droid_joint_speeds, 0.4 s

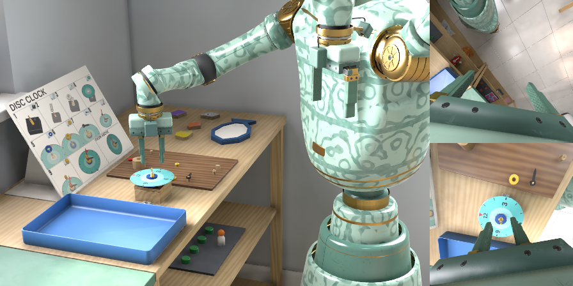R joints 63 35 -56 90 103 -123 14, 532 -223 110, 1 0 -100, -95 30 -1, 39. L joints 17 141 2 126 163 -85 49, 335 339 394, 0 0 -100, 0 100 0, 110. Torso joints 291. Base. Camera 1063 1480 825, -36 -86 -36, -92 40 -3

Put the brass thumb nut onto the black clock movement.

[-0.22, 0.25, 0.18, 0.35, 0.07, -0.08, -1.56, 0.65, 0.00, 0.00, 0.00, 0.00, 0.00, 0.00, 0.00, 0.00, 0.001, 0.000, 0.000, 0.000]
